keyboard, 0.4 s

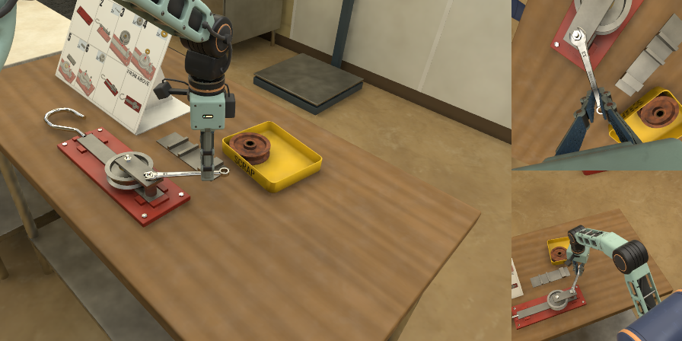R -65 541 660, 0 100 -2, -13 2 99, 11. Base. Camera 619, 4 63 77, 100 -6 0

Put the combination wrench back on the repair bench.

> d17 r4 w7 x11
